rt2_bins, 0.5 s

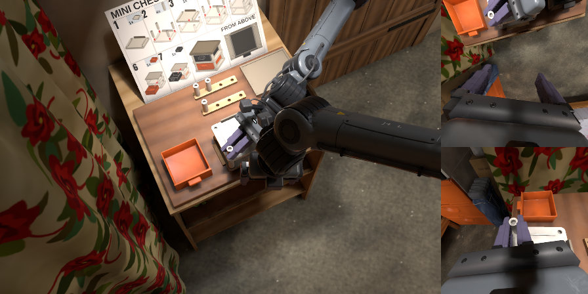R 591 -179 888, 83 14 -54, 17 -99 0, 15. L 560 -40 996, 1 -13 -99, -91 41 -7, 94. Base. Camera 739 232 1887, -12 -39 -91, -90 43 -7

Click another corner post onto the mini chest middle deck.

0 126 128 118 128 128 128 255 128 128 128 128 128 128 0 128 128 128
